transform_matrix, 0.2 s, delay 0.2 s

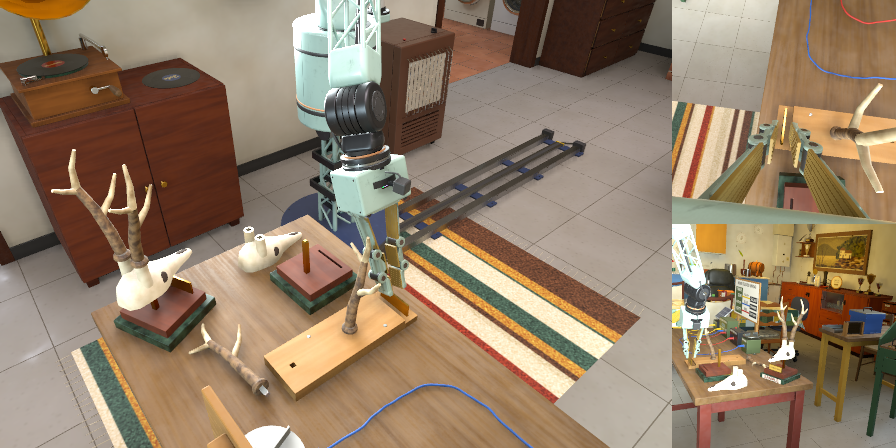R 873 -563 74, 34 0 -94, -1 -100 0, 22. Camera 1366 -1094 746, -63 50 -60, 63 78 -1
matrix: 0.940 -0.010 0.342 0.873 -0.010 -1.000 -0.003 -0.563 0.342 0.000 -0.940 0.074; gripper: 0.022

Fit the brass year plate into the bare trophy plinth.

matrix: 0.939 -0.011 0.345 0.880 -0.009 -1.000 -0.006 -0.563 0.345 0.003 -0.939 0.054; gripper: 0.020
